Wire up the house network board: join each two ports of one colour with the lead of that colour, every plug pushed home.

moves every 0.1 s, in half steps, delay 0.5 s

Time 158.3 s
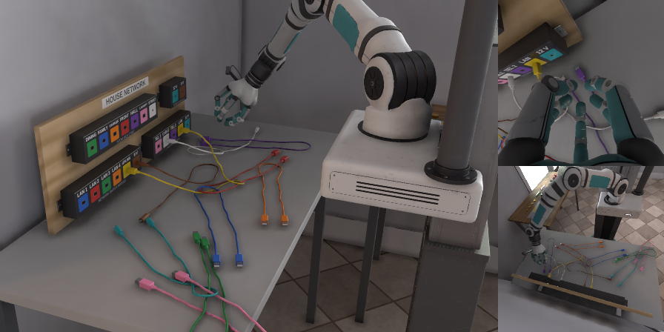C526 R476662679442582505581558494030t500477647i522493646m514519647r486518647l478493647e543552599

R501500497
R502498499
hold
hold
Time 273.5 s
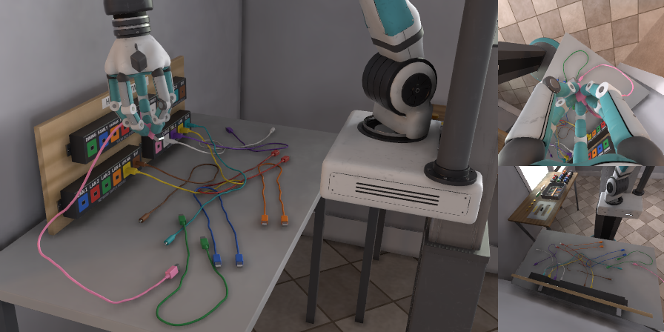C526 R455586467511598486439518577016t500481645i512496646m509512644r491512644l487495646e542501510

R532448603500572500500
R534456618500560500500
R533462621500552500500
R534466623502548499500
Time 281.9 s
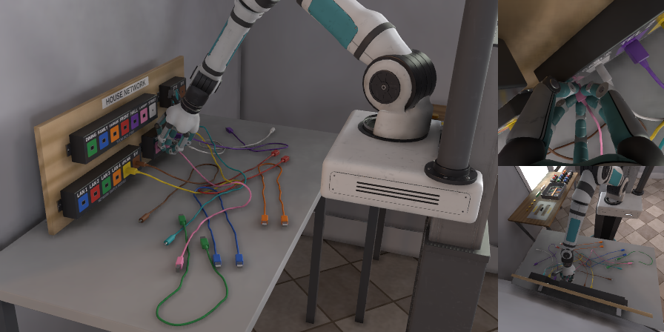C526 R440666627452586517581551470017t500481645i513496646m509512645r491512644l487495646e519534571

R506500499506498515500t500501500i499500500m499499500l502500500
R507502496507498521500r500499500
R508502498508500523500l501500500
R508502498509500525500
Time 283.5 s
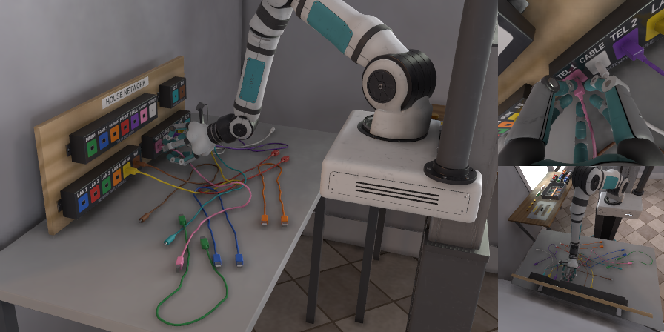C526 R443667626416544530542590485031t500477647i522493647m514519647r486519647l478493647e520544580

R499498498t500506500i495502500m497495500r503495500l505502500
R496496500t500506500i495502500m497495500r504495500l505502500
R492496502t500500499i494502499m496495499r504495499l506502499
R489496504i494502499m496495499r504494499l501500499
R481496506t500508496i489503494m493491494r507489493l512502494
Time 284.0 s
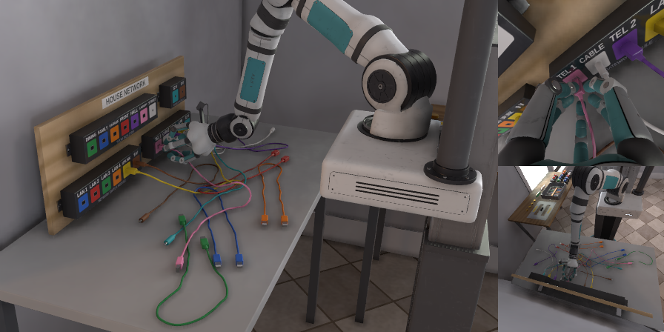C526 R443667626416544530542590485021t500482647i518494647m511516647r489515647l482494647e521544580

R475492509501500502500t500524486i471508478m483476478r518474476l530508478
R467488511t500534474i459513457m475465457r526464455l543512458
R460488515t500535470i457513452m475463452r526461449l545512452
R467490511i457512452m477464455
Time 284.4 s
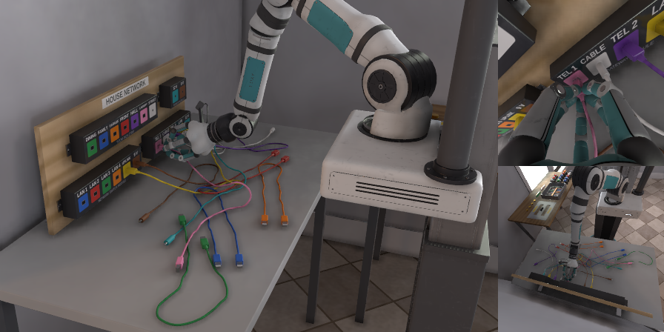C526 R442667626416544530542590485011t500487647i514496647m508511647r493511648l485496647e520544580

Rr524463454
hold
hold
hold
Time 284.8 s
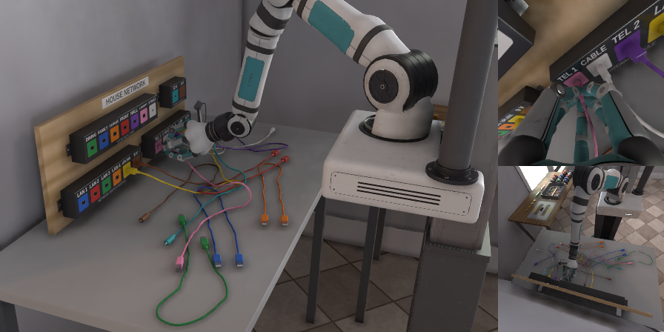C526 R441666627416546530543589484005t500490645i513498646m504510644r496510646l487498646e520544579

hold
hold
R477492508t500530475i460510459m479467462r522466460l541510459
R485494506t500515488i476505480m489480482r512480481l524505480
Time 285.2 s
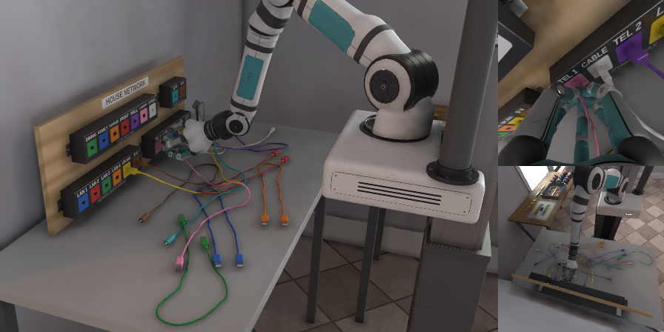C526 R441666627417547530544588484004t500490645i513499646m504510644r496509645l488498646e520543579

R494496501t500495499i499498497m503500499r497501498l500498497
R502496499t500487502i509495501m509509503r490509502l491495501
R505496497t500486502i510494501m511510503r489511502l490494501
R509494495t500488503i510494502m512511504r489511503l490494502
R517494493t500496501i505498501m506505502r495505502l495498501
R523488492499500498500t500501500i501500500m501501500r499501500l499500500
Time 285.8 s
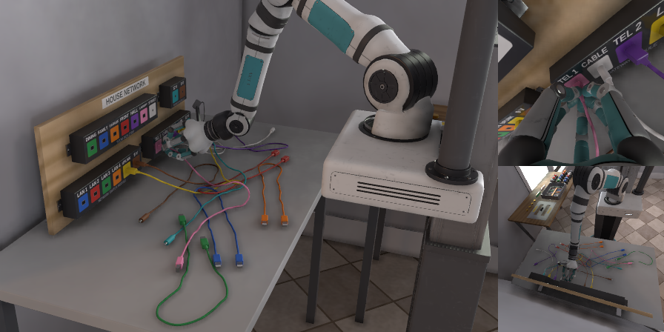C526 R441666627416546530543589484005t500490645i513498646m504510644r496510645l487498646e520543580

R532468487492500482500m498499500r502498500l501501500
R547448481486498462500
R570444470486492458500
R583458463489484463500i499500500m499499500
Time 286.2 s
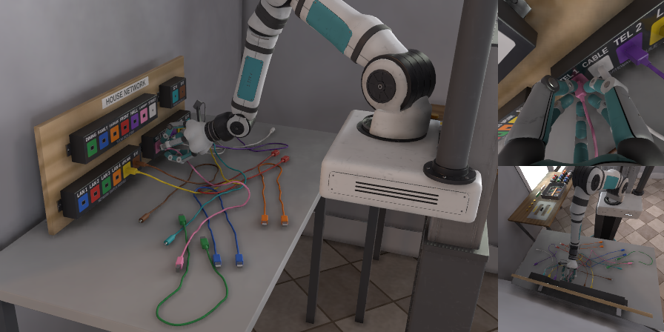C526 R442666626416544530542590485033t500475647i523492647m515519647r485520646l477492646e521543580

R557478471494470473500
R522496481497460483500
R505504484498456488500
R501504481499452489500
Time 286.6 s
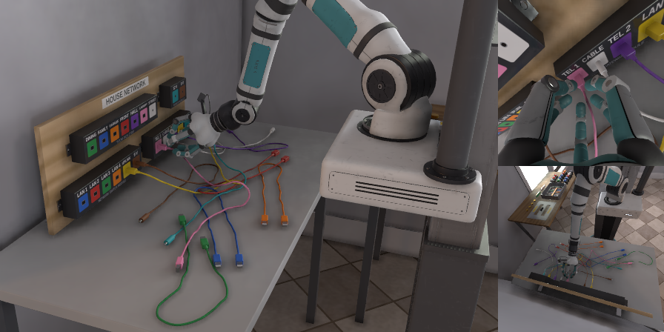C526 R450659623424560526557580480031t500477647i523493646m514519647r486519647l477493647e529526573

R497502479500446488500
R495504478501442486500
R494504476503436485500
R494504473506430485500
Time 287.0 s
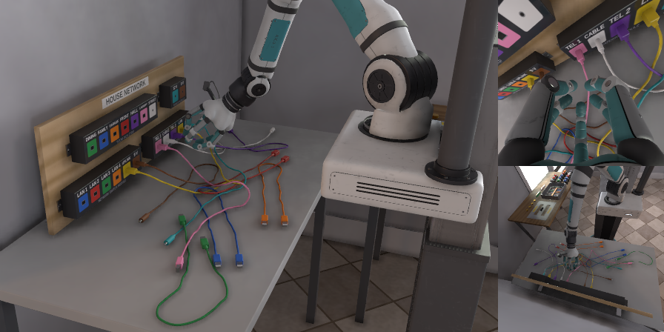C526 R460656616433573507573568493030t500477647i522493646m513519647r487518647l478493647e535522572

R493504472510426485500
R492506473511426487500
R491508471512428489500
R492510473513432490500
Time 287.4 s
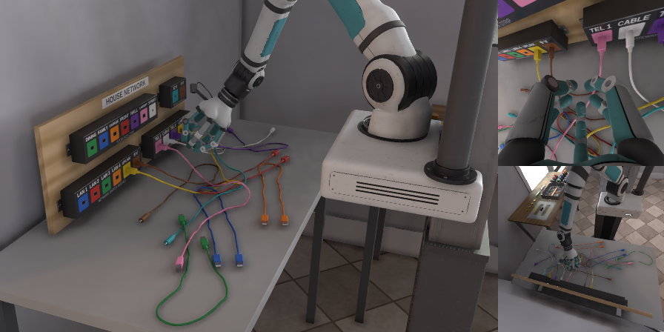C526 R459657611442580482576561525030t500477647i522493646m513519647r487518647l478493647e532526575

R495522478511446491500
R497532483507464496500
R500530491503482498500
R501522497
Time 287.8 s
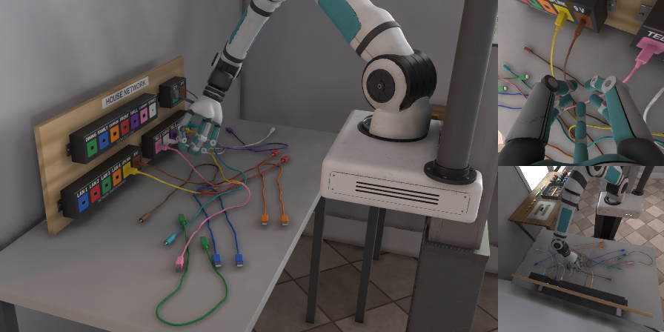C526 R458658605467587462556550566030t500477647i522493646m513519647r487518647l478493647e525532575

R502512499
R502504499
hold
hold
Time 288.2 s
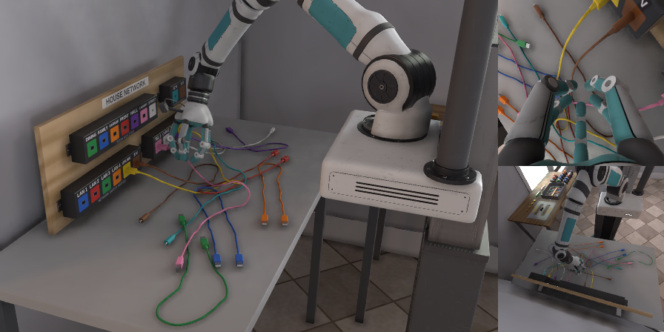C526 R457664601485590460531543585030t500477647i522493646m513519647r487518647l478493647e519538574

hold
R497518499501488502500
R494536497500478500500
R492542490500484500500
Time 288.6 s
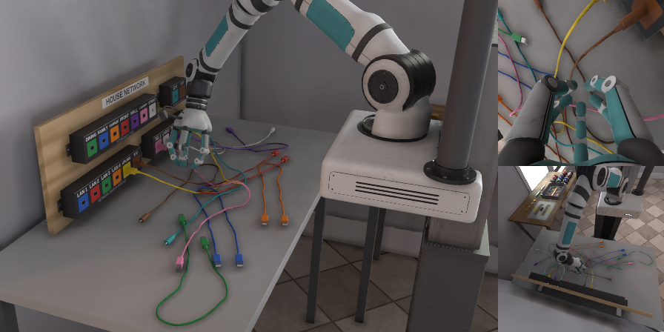C526 R457667601486591460531542585030t500477647i522493646m513519647r487518647l478493647e519539575

R496534489
R500524491
R502516495
R501506497
hold
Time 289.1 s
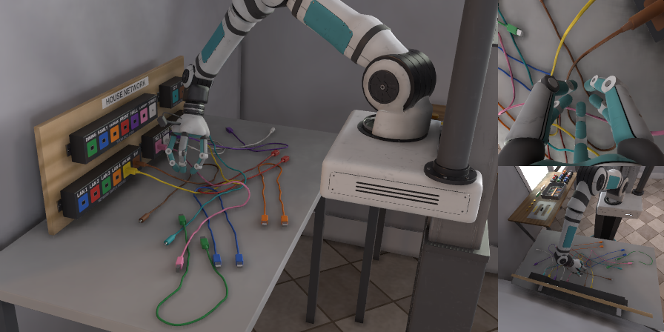C526 R456673600490591459522542588030t500477647i522493646m513519647r487518647l478493647e516545576

hold
R503502501t500504500i497501500m498497500r502498500l503501500
R503504505t500507500i494502500m496494500r504495500l507502500
R503506505t500510500i491503500m494492500r506493500l510503500
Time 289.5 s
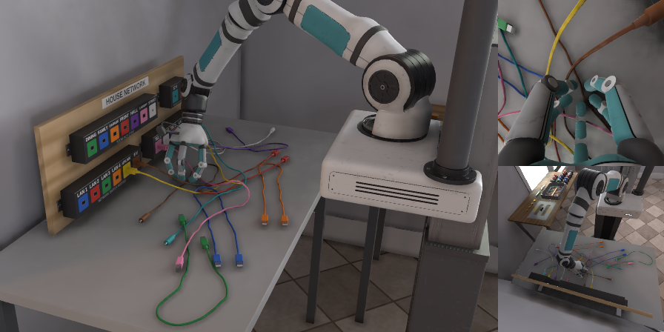C526 R456677599490591459521542588029t500477647i522493646m513518647r487518646l478493647e515547576

R503504505t500505500m497497500r503497500
R505504504t500505500m497497501r503497501
R504502503t500501499i498501499m499500500r501500500l502501499
R501498502t500505498i494502497m496496498r503497498l506502497
R500494500t500509495i488504493m492491493r507492494l512504493
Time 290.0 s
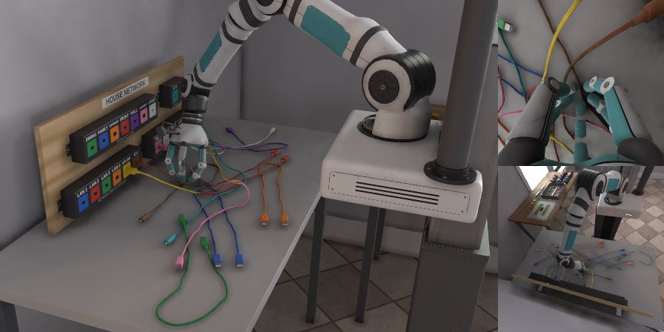C526 R456678600490591459521542588017t500483647i518494647m510512646r490513646l483494647e515548577

R502484499t500513493i483506489m489486489r510487490l517506489
R503474498
R506456499t500499502i500500502m501503502r499504502l499500502
R509438500502500499500t500501499i497501498m497497498r503498498l504501498
